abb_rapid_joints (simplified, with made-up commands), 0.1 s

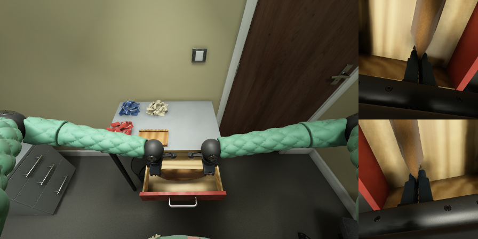R joints 69 46 -109 128 55 -74 -1, 478 -136 780, 0 -1 -100, 100 2 0, 4. L joints 69 43 -109 128 55 -75 2, 475 107 780, 0 0 -100, -100 0 0, 4. Torso joints 758. Base. Head 0 46. Camera 144 0 1518, 69 0 -72, 0 -100 0
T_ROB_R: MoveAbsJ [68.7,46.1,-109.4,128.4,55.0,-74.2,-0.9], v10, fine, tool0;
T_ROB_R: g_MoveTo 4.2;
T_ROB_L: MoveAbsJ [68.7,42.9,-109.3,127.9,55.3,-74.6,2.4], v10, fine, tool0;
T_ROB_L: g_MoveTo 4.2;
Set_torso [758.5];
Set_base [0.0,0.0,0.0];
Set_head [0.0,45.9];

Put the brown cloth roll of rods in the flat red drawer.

T_ROB_R: MoveAbsJ [67.3,46.0,-110.1,128.7,52.9,-74.0,0.2], v100, fine, tool0;
T_ROB_R: g_MoveTo 5.7;
T_ROB_L: MoveAbsJ [67.5,42.8,-110.2,128.3,53.3,-74.4,3.4], v100, fine, tool0;
T_ROB_L: g_MoveTo 0.0;
